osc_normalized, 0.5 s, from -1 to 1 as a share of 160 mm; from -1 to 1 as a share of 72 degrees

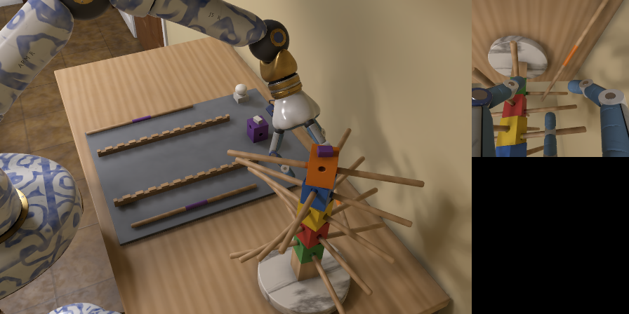R 666 -147 184, 16 -56 -81, 89 -28 37, 66, tips 0 -48 147, 32 19 147, -33 19 147. Base. Camera 284 -680 807, 28 67 -68, 92 -38 0

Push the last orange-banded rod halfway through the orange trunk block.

[0.345, -0.088, -0.402, -0.002, 0.006, 0.004, 0.58, 0.000, 0.124, 0.001, -0.050, -0.033, 0.001, 0.061, -0.034, 0.001, 0.000, 0.000, 0.000]
